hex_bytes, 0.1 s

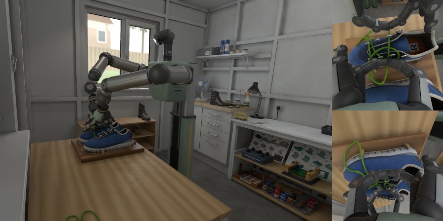R -400 314 1224, 31 95 -8, 81 -21 55, 0, tips 0 -8 130, 23 82 143, 0 6 132, -23 78 145. L -372 318 1152, -22 82 54, 93 1 36, 0, tips 0 9 130, 23 -91 138, 0 -6 132, -23 -93 137. Base. Camera 1216, 1 17 99, 100 -5 0

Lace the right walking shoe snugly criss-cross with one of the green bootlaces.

8B08187F186E7E7814FFF800800800800800800800800800800800800800800800800800800FFF8008008008007F17F78008008008007E87EB800800800
